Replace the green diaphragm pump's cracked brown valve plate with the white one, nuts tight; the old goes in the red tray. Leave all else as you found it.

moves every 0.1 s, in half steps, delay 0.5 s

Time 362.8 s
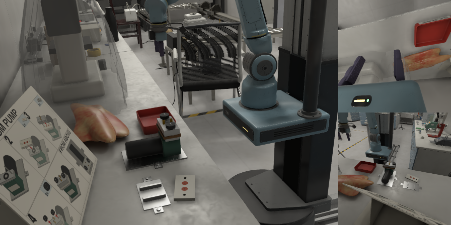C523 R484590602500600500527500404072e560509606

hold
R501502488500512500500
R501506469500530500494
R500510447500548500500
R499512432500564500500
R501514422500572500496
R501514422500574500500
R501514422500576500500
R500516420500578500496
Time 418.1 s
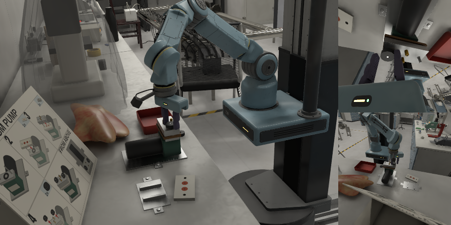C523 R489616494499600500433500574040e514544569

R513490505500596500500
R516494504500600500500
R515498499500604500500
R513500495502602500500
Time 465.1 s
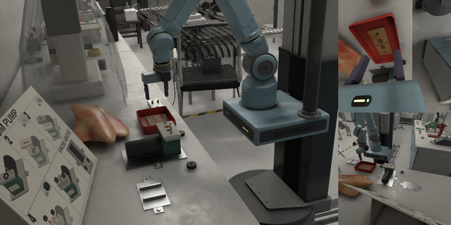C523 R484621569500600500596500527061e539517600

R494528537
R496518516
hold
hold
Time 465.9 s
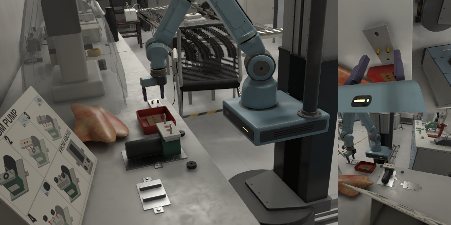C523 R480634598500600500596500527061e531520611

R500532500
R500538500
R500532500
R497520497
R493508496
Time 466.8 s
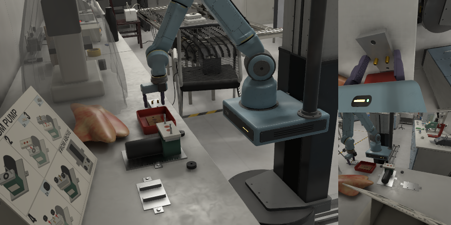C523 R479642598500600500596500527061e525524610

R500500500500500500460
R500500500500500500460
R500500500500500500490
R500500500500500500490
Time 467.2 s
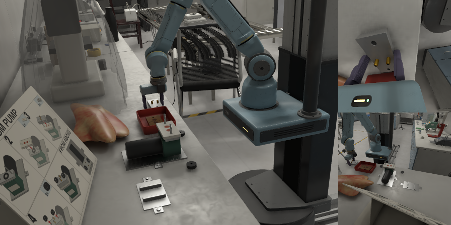C523 R479642598500600500596500527061e525524610

R500500500500500500490
hold
hold
hold
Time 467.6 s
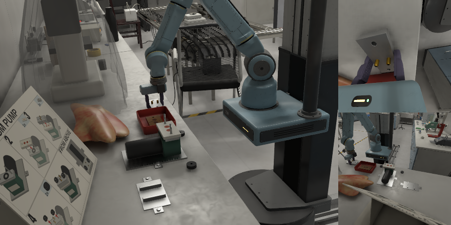C523 R479642598500600500596500526048e525524610

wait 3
R500482498
R502460492
R504440472e543472483
R508432448
R512430429
R514436419
R514446411
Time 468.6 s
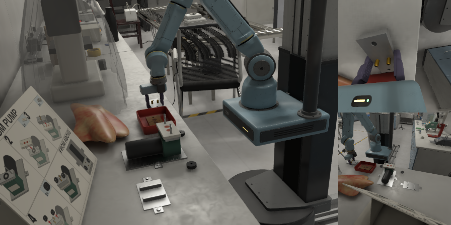C523 R479640597500600500596500526047e528523610

R515454407
R516462403
R516470401
R517476399
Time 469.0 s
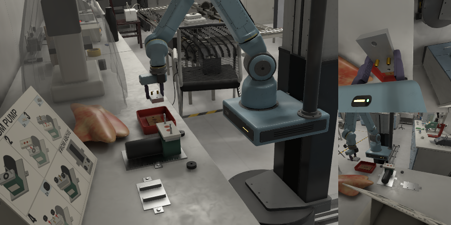C523 R481624583500600500596500526047e537517604

R517480399
R517482399
R515480399
R515480397
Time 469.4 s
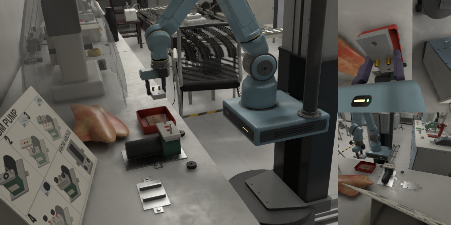C523 R484616565500600500596500526047e541516596

R518484395500502500500
R518486395
R517490399
R516492401
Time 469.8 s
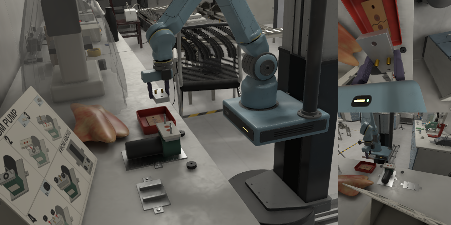C523 R488612543500600500596500526047e540518588

R515496409
R511506435
R506512463
R501508486
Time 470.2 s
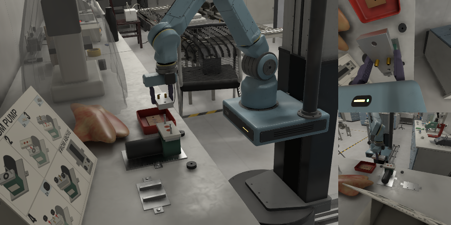C523 R491608520500600501597500525047e537523576

R501502496
hold
hold
R500504502
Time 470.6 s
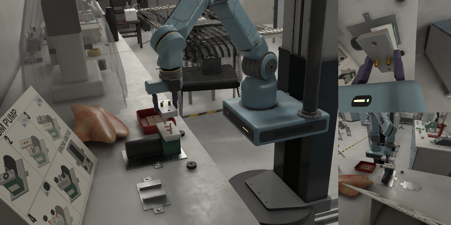C523 R494609503500600501597500526047e535528567

R500510502
R500512500
R500514500
R500518500
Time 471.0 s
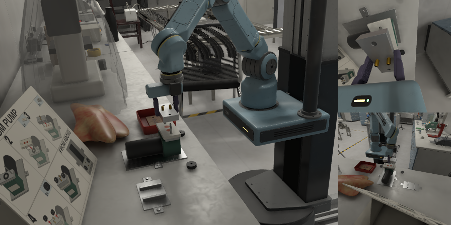C523 R495610502500600500597500525047e535528566

R500522500
R498524500
R500522500
R500514500
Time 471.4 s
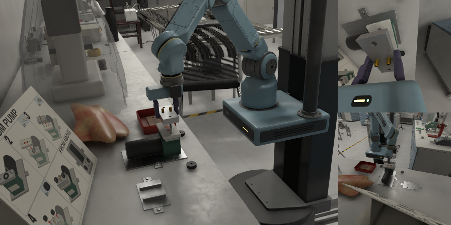C523 R495613502500600500597500525047e534529566

hold
hold
R500506500
R500514500
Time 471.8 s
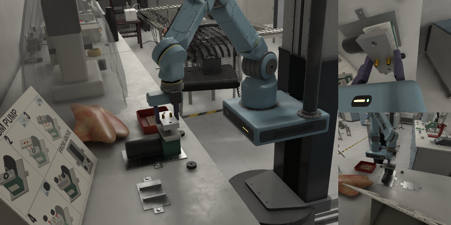C523 R494618502500600500597500525047e533531565

R500516500
R500510500
R500506500
hold
hold
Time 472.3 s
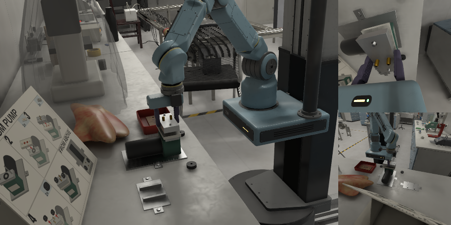C523 R494620502500600500597500525047e532531564

R500504500500500500512
hold
hold
hold
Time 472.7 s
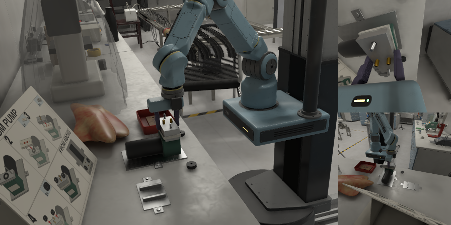C523 R494621502500600500597500526047e532532564

R502498500
R506494501
R508482500
R505464497
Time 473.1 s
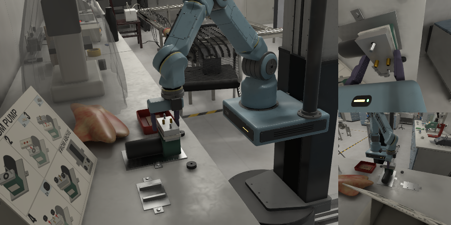C523 R494622502500600500597500526060e532532564

R511448480500504500488
R525436454500508500500
R535448434500508500482
R542474423500510500500
R539522429500510498500
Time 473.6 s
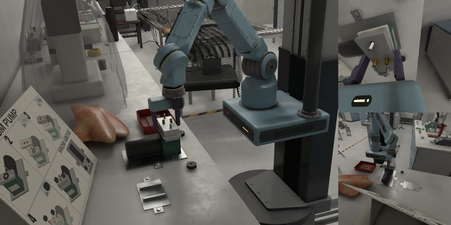C523 R495619502500600500597500526060e534530565

R529568445500508500500
R520594459500506500500
R521598464500506500500
R517586469
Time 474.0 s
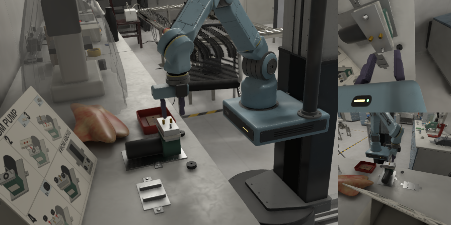C523 R501607491500600500598500520040e538531559

R511562480500502500500
R504538491
R503516497
hold
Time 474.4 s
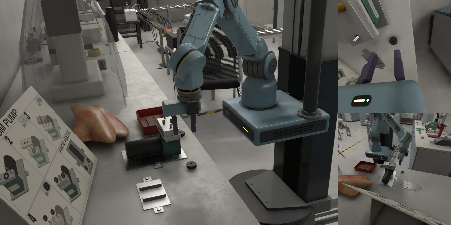C523 R508625479500600500599500514040e537540548

hold
hold
R498516500
R496530499
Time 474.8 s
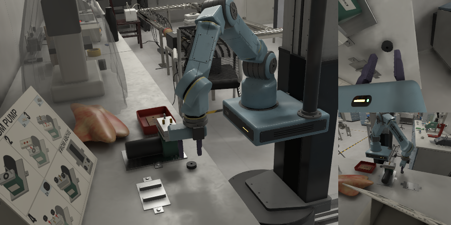C523 R510634476500600500599500513040e536545543

R496536499
R498532500
R496520499
R494508501
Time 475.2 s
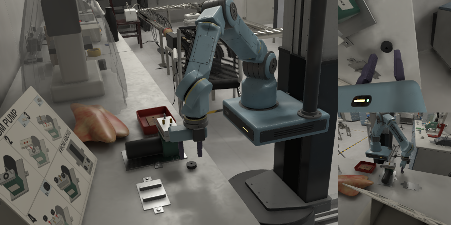C523 R509637476500600500599500513040e535546543

hold
hold
R500500500500500500460
hold
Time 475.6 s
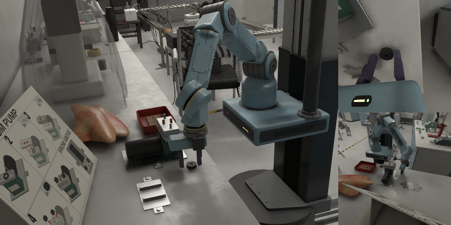C523 R509642476500600500599500513040e534549541

hold
hold
hold
hold
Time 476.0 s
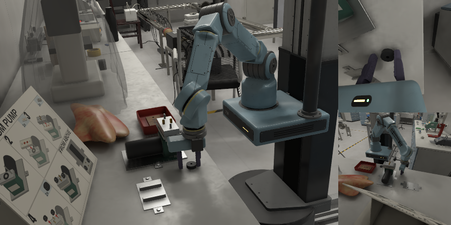C523 R508642476500600500599500513039e533549541

hold
hold
R500480500
R498456502500496500500
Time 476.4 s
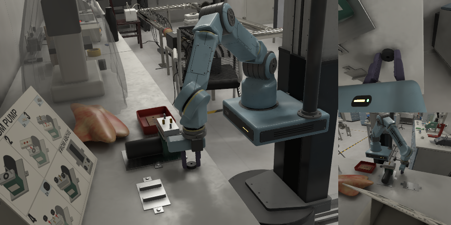C523 R508642476500600500599500513028e533549541

R492430506500476500500
R485416513500452500500
R479416522498432500500
R473426527498418500500
R471434528500410500500
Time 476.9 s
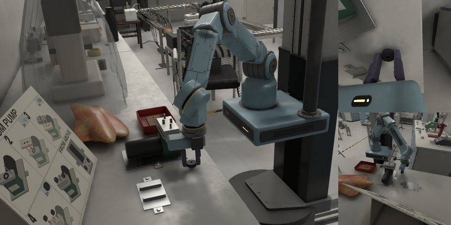C523 R508638476500600500599500514028e534547543

R471438528500410500500e463492547
R471442528500408500500e444504555
R466456531500404498500e432518556
R466466531500400498500e430528554
